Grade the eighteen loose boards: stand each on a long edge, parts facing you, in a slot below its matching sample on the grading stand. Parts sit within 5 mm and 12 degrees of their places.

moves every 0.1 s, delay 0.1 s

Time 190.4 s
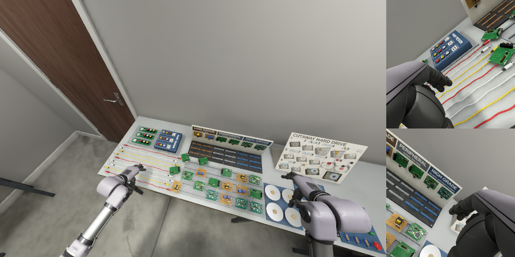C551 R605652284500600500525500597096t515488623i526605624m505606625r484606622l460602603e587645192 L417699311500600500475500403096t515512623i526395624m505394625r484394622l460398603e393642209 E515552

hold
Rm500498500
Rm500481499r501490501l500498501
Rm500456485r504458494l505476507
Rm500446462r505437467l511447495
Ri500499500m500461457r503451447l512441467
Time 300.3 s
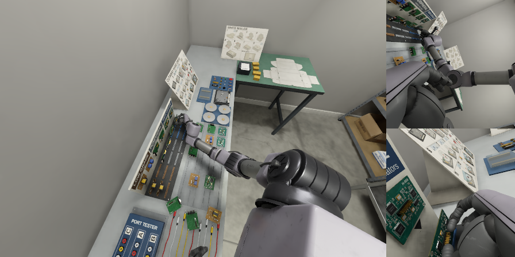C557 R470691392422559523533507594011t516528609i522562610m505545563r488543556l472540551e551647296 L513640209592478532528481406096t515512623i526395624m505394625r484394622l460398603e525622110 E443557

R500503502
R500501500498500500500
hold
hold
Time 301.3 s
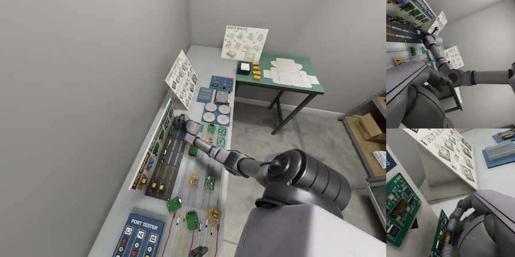C557 R470692392421559519533515593012t516527609i522562610m505545563r488543556l472540551e550647297 L513640209592478532528481406096t515512623i526395624m505394625r484394622l460398603e525622110 E443557

Rt500495500i501507500m500499506r500499505l500499504
Rt500497499m500500506r500499505l500499504
Rt500499499i500503499m500500506r500499505l500499505
Rm500500505r500499504l500499504
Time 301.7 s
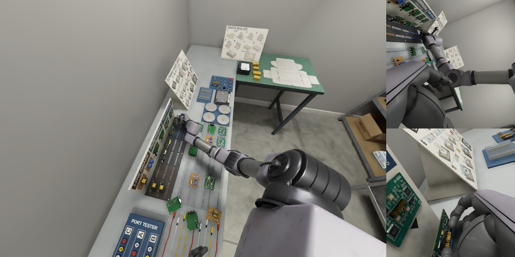C557 R470692392421559519533515593018t516523609i523569610m505544568r488542561l473539554e550647297 L513640209592478532528481406096t515512623i526395624m505394625r484394622l460398603e525622110 E443557

Rm500499504r500499504l500499504
R504496499500498499500
R510492499500496497500
R515491500501489492500
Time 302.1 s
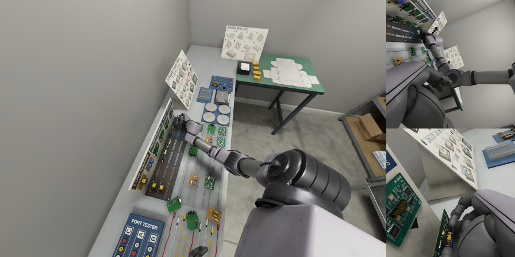C557 R472691392422560517532514594018t516523608i523569609m505543574r489540566l473537559e553647298 L513640209592478532528481406096t515512623i526395624m505394625r484394622l460398603e525622110 E443557

R518491500502482487500
R522491500502474482500
R526492500502469478500
R528492500502467477500
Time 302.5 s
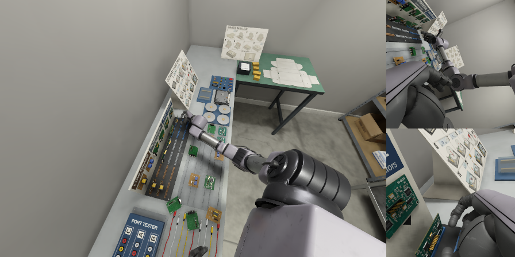C557 R479688391431573501510508599018t516523608i523569609m505543574r489540566l473537560e562644303 L513640209592478532528481406096t515512623i526395624m505394625r484394622l460398603e525622110 E443557

R529494500502467476500
R529494500502466476500
R529495501502467476500
R529496501502467476500
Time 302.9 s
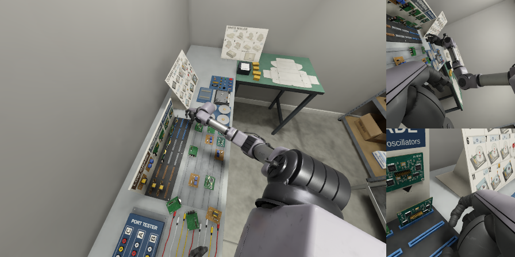C557 R493686390467592478464509593018t516523608i523569609m505543574r489540566l473537560e571635315 L513640209592478532528481406096t515512623i526395624m505394625r484394622l460398603e525622110 E443557

R529497501502467476500
R528498500503468479500
R528498500505466482500
R527499499509465494500
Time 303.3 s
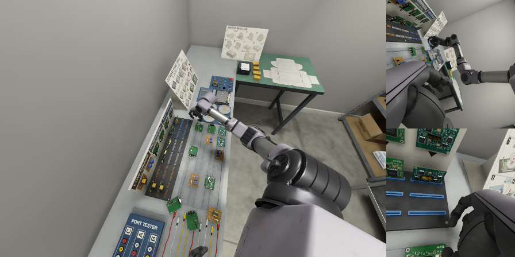C557 R508685390512596477429525566018t516523608i523569609m505543574r489540566l473537560e570629322 L513640209592478532528481406096t515512623i526395624m505394625r484394622l460398603e525622110 E443557

R526499499512464505500
R527499499513464510500
R524499500513464512500
R522499500512465512500
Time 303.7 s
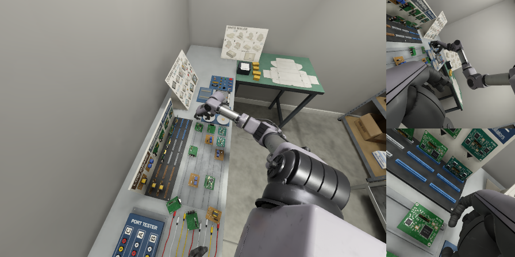C557 R519685391518598503404517524018t516523608i523569609m505543574r489540566l473537560e586621324 L513640209592478532528481406096t515512623i526395624m505394625r484394622l460398603e525622110 E443557

R522500500511468511500
R521501501511470510500
R519501501510471510500
R518501501510470510500
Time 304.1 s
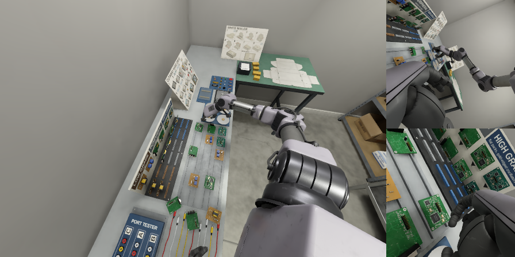C557 R528685391495597524403501476018t516523608i523569609m505543574r489540566l473537560e598606328 L513640209592478532528481406096t515512623i526395624m505394625r484394622l460398603e525622110 E443557

R518500501511468510500
R518501501512466511500
R517502501513465511500
R513503501512467510500
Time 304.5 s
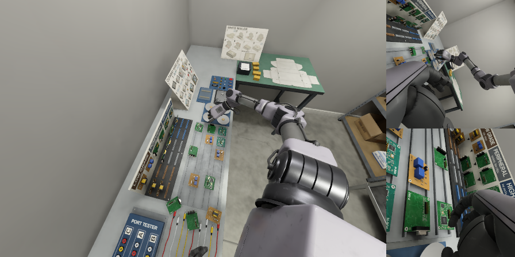C557 R535684392467589531426496433018t516523608i523569609m505543574r489540566l473537560e595605331 L513640209592478532528481406096t515512623i526395624m505394625r484394622l460398603e525622110 E443557

R509504500510471508500
R504504499506482505500
hold
hold
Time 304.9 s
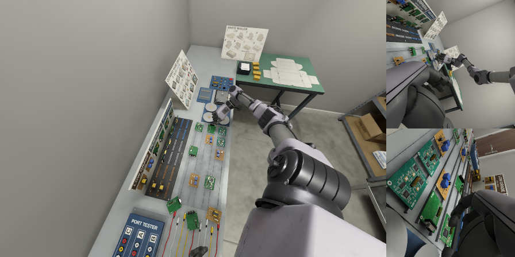C557 R538685392444579525459500409018t516523608i523569609m505543574r489540566l473537560e585610333 L513640209592478532528481406096t515512623i526395624m505394625r484394622l460398603e525622110 E443557

hold
R495509493498500498500t500501500i500499500
R490517486497500497500t500505500i500495500
R491520487498500497500
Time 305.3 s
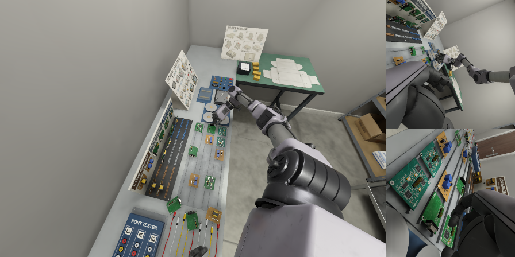C557 R538687391445580524460499408018t516523608i523569609m505543574r489540566l473537560e584611332 L513640209592478532528481406096t515512623i526395624m505394625r484394622l460398603e525622110 E443557

R496519493
R499515498t500500499i500499499
R500511499t500497500i500500501
R500505500t500500501i500500501
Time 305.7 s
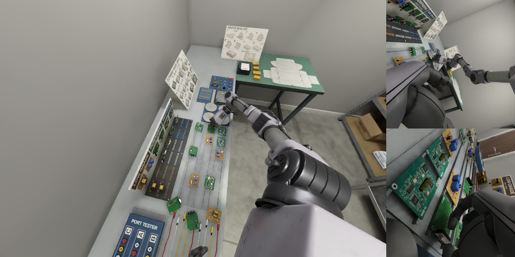C557 R535695387447581522460499408011t516528608i522564609m505543574r489540566l473537560e580616331 L513640209592478532528481406096t515512623i526395624m505394625r484394622l460398603e525622110 E443557

Rt500502500i500497499r500500499l500500499
R500500501t500501500i500500499r500499500l500501500
Rt500501500i500501500l500501500
Rl500500501
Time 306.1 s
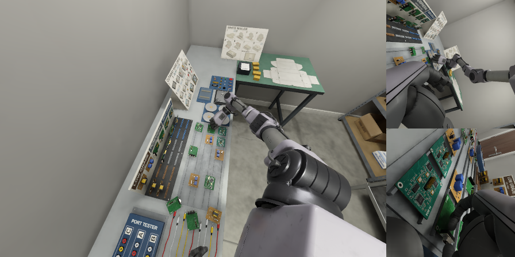C557 R535696387447582522460499408010t516528608i522563609m505543574r489540566l473538559e578617331 L513640209592478532528481406096t515512623i526395624m505394625r484394622l460398603e525622110 E443557

Rt500501500i500499500
Rt500504500i500495500
Rt500505500
Ri500496500
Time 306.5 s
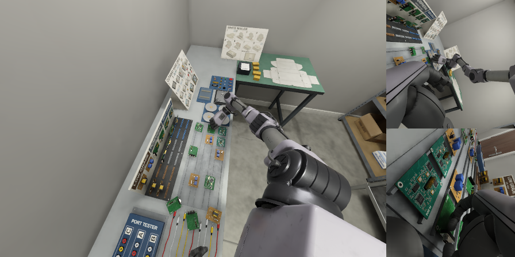C557 R535696387447582522460499408007t516530608i522561609m505543574r489540566l473538560e578617331 L513640209592478532528481406096t515512623i526395624m505394625r484394622l460398603e525622110 E443557

Ri500495500
Rt500502500
Rt500503500i500495500
Rt500500499i500499499l500500499
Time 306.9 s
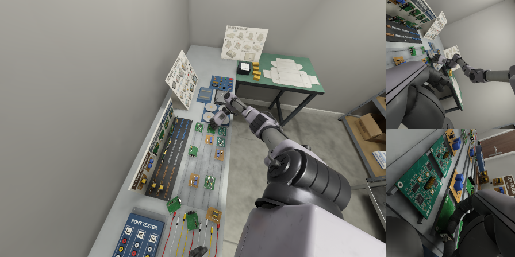C557 R535696387447582522460499408002t516533609i522557610m505543574r489540566l473538560e578617331 L513640209592478532528481406096t515512623i526395624m505394625r484394622l460398603e525622110 E443557

Rt501503497i500497497m500500498r500501498l500500498
Rt501507496i499494495m500500497r500500497l500500497
Rm500500497r500500497
Rt501508497i499493496m500500497r500500497l500500498
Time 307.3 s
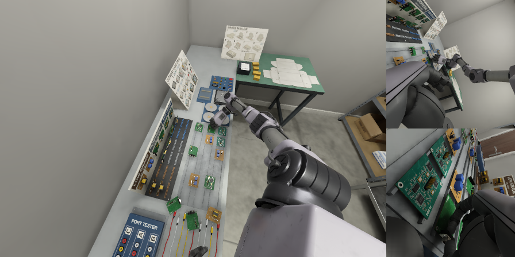C557 R535696387447582522460499408001t515534608i522556609m505543571r489540564l473538558e578617331 L513640209592478532528481406096t515512623i526395624m505394625r484394622l460398603e525622110 E443557

Rm500500497r500500497l500500498
Ri499492497m500500497r500500497l500500498
Rm500500497r500500497l500500498
R500499500
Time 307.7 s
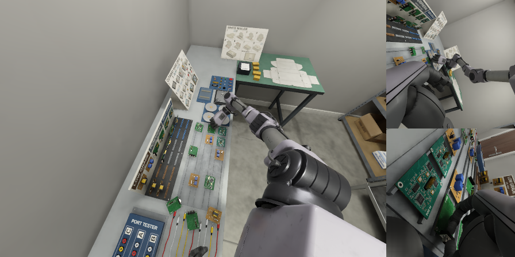C557 R535696387447582522460499408001t515534608i522556609m505543567r489540559l473538555e578617331 L513640209592478532528481406096t515512623i526395624m505394625r484394622l460398603e525622110 E443557

R500496500m500500497r500501498l500501498
R499492499500501499500t502506498i500495497m500500497r500501498l500501498
R498489498498508496500m500501498l500501498
R496488495494516493500t502504498i500496497m500501499r500501499
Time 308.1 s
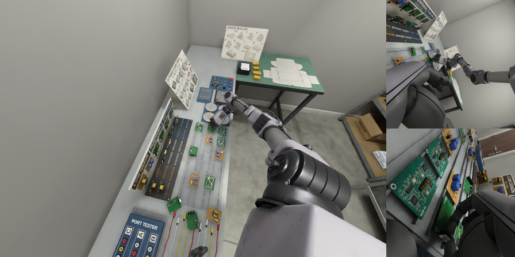C557 R535694387449582523458499409001t515534608i522556610m505543564r488541557l473539553e581616330 L513640209592478532528481406096t515512623i526395624m505394625r484394622l460398603e525622110 E443557

R490488490491524489500t501505498m500501499r500502499l500501499
R485488486490530486500t501506497i500495497
R482489483489531487500t501507497i500494497l500501499
R482491483490529488500i499493496
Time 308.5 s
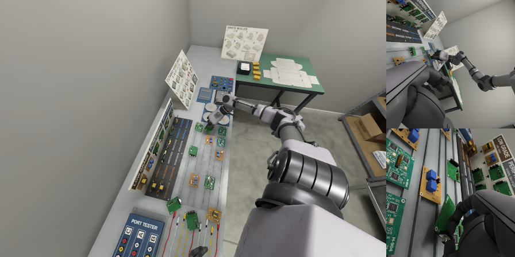C557 R531689382475593527427500432002t515534608i522556609m505545563r488543556l472540551e596608328 L513640209592478532528481406096t515512623i526395624m505394625r484394622l460398603e525622110 E443557

R481491484491528488500t501508496
R480492484491526489500
R479492483490527488500t502509496i499491495
R477492481489529487500
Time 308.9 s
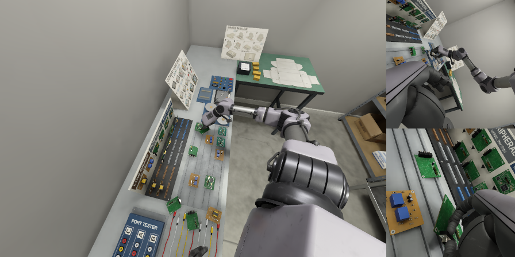C557 R523685374506599516405510471001t515534608i522556610m505545563r488543556l472540551e600608326 L513640209592478532528481406096t515512623i526395624m505394625r484394622l460398603e525622110 E443557

R474492480489532486500t502508497i499492496
R472492479489535485500t502509496i499492495
R470492478488536488500i499491495
R472494478489535495500
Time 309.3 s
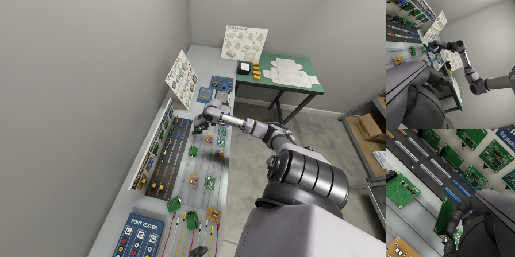C557 R513682365525597494404526511001t515534608i522556610m505545563r488543556l472540551e592622320 L513640209592478532528481406096t515512623i526395624m505394625r484394622l460398603e525622110 E443557

R475498478490535506500
R478502477493534516500
R478503477494534520500
R475503476494534521500
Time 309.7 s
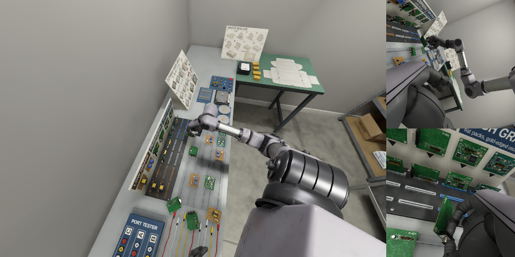C557 R501681354503596472419519556001t515534608i522556610m505545563r488543556l472540551e588631312 L513640209592478532528481406096t515512623i526395624m505394625r484394622l460398603e525622110 E443557

R473503476494534521500
R473503476494535521500
R473504478495535521500
R472504479495535521500
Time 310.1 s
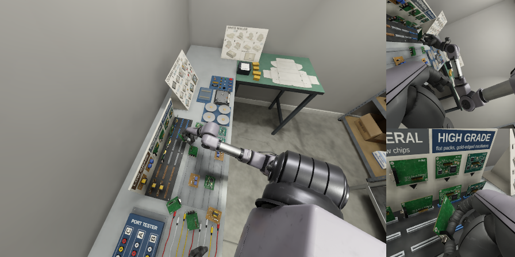C557 R486682343453585476460504592001t515534608i522556610m505545563r488543556l472540551e586645284 L513640209592478532528481406096t515512623i526395624m505394625r484394622l460398603e525622110 E443557

R473504480494534520500
R474504483494534520500
R479504488496531518500
R484503491497525515500
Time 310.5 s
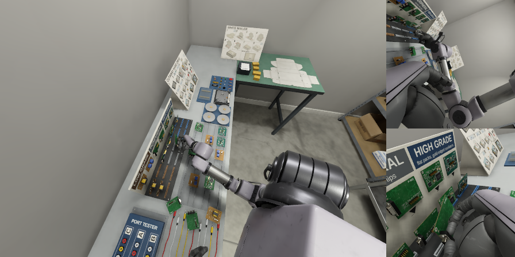C557 R475683337426568497503507600001t515534608i522556610m505545563r488543556l472540551e573652261 L513640209592478532528481406096t515512623i526395624m505394625r484394622l460398603e525622110 E443557

R491501495498515509500
Rt502507498i499493496
Rt502504499i500495497
Rm500500501r500500501l500500501
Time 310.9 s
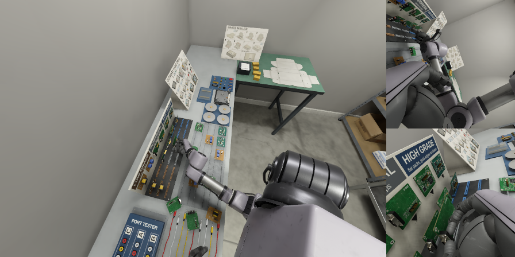C557 R472683335420559510520511597002t515533609i522555610m505545563r488543556l472540551e564652250 L513640209592478532528481406096t515512623i526395624m505394625r484394622l460398603e525622110 E443557

R499502501t501505498
R495510503499500500500m500500502r500499501
R491517506
R492517504499500500500
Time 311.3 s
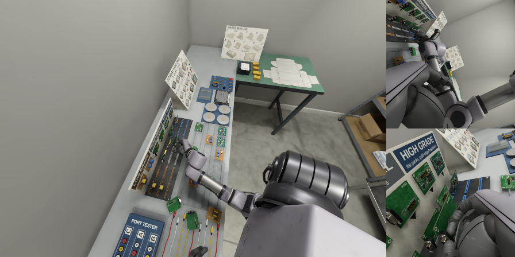C557 R470686336420559510520511597002t516533609i522555610m505545564r488542557l472540552e563652251 L513640209592478532528481406096t515512623i526395624m505394625r484394622l460398603e525622110 E443557

R496514501
R499511498
R500508497
R500505500496500501500
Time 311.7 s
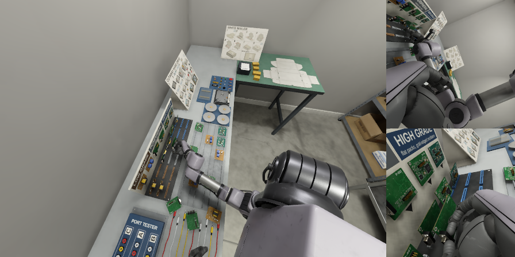C557 R469691337420559509520512597002t516533609i522555610m505545565r488542557l472540552e562653254 L513640209592478532528481406096t515512623i526395624m505394625r484394622l460398603e525622110 E443557

R500503502492500502500t501506497
R500501502
R500500501498500500500m500500499
Rr500501499
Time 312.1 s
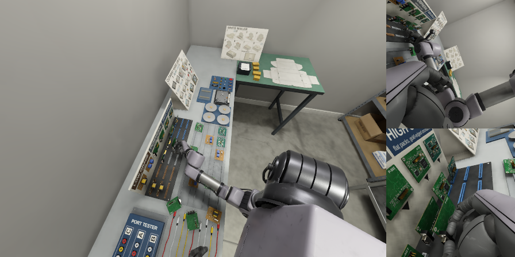C557 R469693337419558505520519596002t516533609i522555610m505545565r488542557l472540552e562653255 L513640209592478532528481406096t515512623i526395624m505394625r484394622l460398603e525622110 E443557

R500500500
Rt501504498i500496498
Rt500502499i500499499r500499501
Rt500499500i500501500
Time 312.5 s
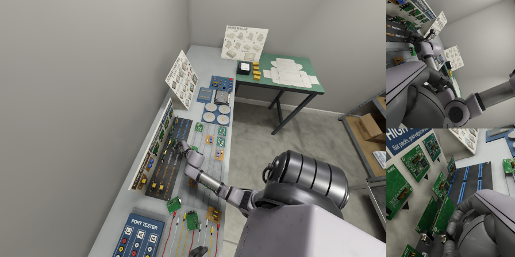C557 R469693337419559505520520596002t516533609i522555610m505545564r488543556l472540552e562653255 L513640209592478532528481406096t515512623i526395624m505394625r484394622l460398603e525622110 E443557

hold
Rt500498500i500501500
Rt500498500i500501500
Rt500497500i500503500
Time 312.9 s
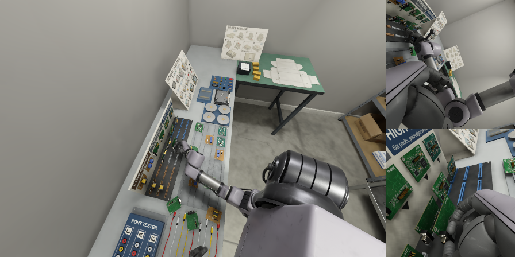C557 R469693337419559505520520596004t515532609i522557610m505545564r488542557l472540552e562653255 L513640209592478532528481406096t515512623i526395624m505394625r484394622l460398603e525622110 E443557

Rt500496500i501506500m500499504r500499503l500499502
Rt500498500m500500506r500499505l500498505
Rm500500506r500499506l501498505
R501499500t500501500m500500505r500499505l500499504
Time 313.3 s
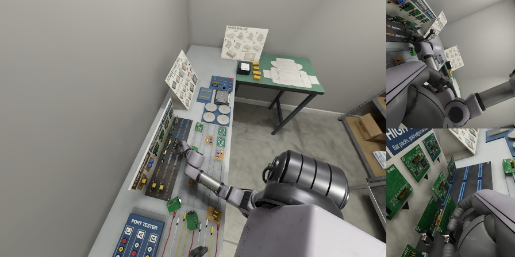C557 R469693337419559505520520596010t515529609i522563610m505544570r489541562l473538556e562653255 L513640209592478532528481406096t515512623i526395624m505394625r484394622l460398603e525622110 E443557

R507495499500500498500m500499504l500500503
R516490499499500493500r500500502l500500502
R531487501498501483500m500500502
R545486504497501473500
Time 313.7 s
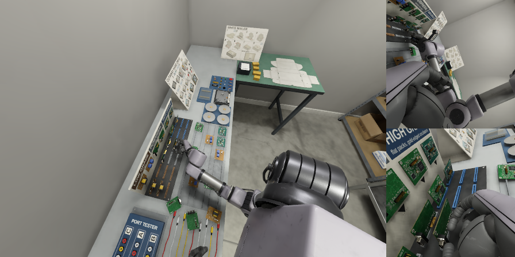C557 R477689337427569505523518596009t515529609i522563610m505543574r489540566l473538559e565653255 L513640209592478532528481406096t515512623i526395624m505394625r484394622l460398603e525622110 E443557

R553488505496501468500
R556491506496501467500
R557494508496501466500
R557495509496501465500
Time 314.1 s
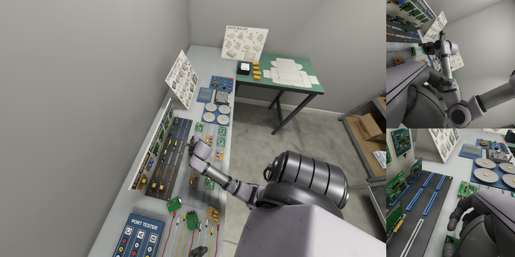C557 R499686339462592501531512594009t515529609i522563610m505544574r489540566l473538559e570652259 L513640209592478532528481406096t515512623i526395624m505394625r484394622l460398603e525622110 E443557

R557496510496501464500
R558498510496501463500
R557500510496501462500
R555501510495501460500
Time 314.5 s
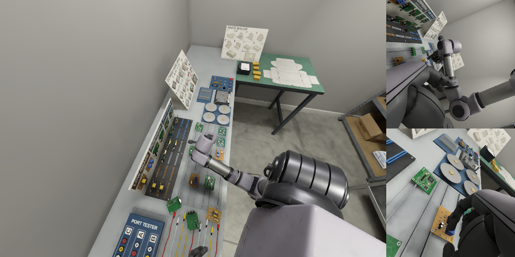C557 R529685343521598495535498594009t515530609i522563610m505544574r489540566l473538559e574651272 L513640209592478532528481406096t515512623i526395624m505394625r484394622l460398603e525622110 E443557

R546503508495501461500
R534504506496501466500
R517503503498501479500
hold
